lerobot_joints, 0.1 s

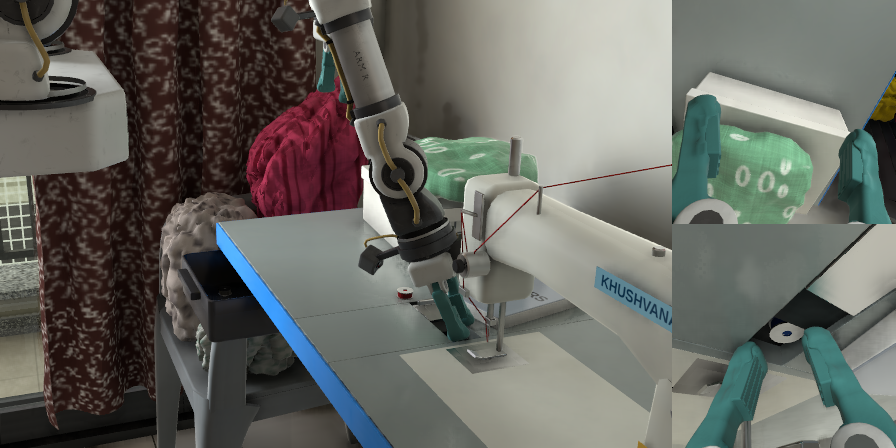R joints 2 64 -13 99 19 -3 12, 503 -318 13, 32 -24 -91, 60 80 0, 23. L joints -31 32 -4 94 2 54 26, 456 -29 239, 0 0 -100, 0 100 0, 72. Torso joints 691. Camera 47 -1121 435, 33 89 -32, 94 -35 1
{"right_j1.pos": 2.3, "right_j2.pos": 63.6, "right_j3.pos": -12.7, "right_j4.pos": 98.6, "right_j5.pos": 19.1, "right_j6.pos": -2.6, "right_j7.pos": 12.1, "right_grip.pos": 32, "left_j1.pos": -30.5, "left_j2.pos": 32.0, "left_j3.pos": -3.7, "left_j4.pos": 94.4, "left_j5.pos": 2.3, "left_j6.pos": 53.7, "left_j7.pos": 26.0, "left_grip.pos": 100, "t1.pos": 691.0}

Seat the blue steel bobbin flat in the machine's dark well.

{"right_j1.pos": 1.1, "right_j2.pos": 62.0, "right_j3.pos": -13.4, "right_j4.pos": 99.8, "right_j5.pos": 19.4, "right_j6.pos": -2.0, "right_j7.pos": 12.3, "right_grip.pos": 38, "left_j1.pos": -30.5, "left_j2.pos": 32.0, "left_j3.pos": -3.7, "left_j4.pos": 94.5, "left_j5.pos": 2.4, "left_j6.pos": 53.6, "left_j7.pos": 26.0, "left_grip.pos": 100, "t1.pos": 690.9}
